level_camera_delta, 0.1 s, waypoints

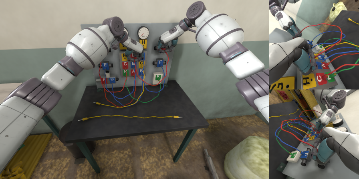R 192 243 722, -5 91 40, -99 0 -12, 0, tips 27 46 132, 28 65 135, 8 53 89. L 1 292 695, -5 91 41, -99 0 -11, 0, tips 26 -46 132, 28 -65 135, 9 -54 88. Base. Head -3 38. Camera 558, 0 61 79, 100 0 0

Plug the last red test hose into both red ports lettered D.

R499504515500500500500t500521490i504480488m500500496 L497504519499500500501t501480489i505520487m500500496 B501500500
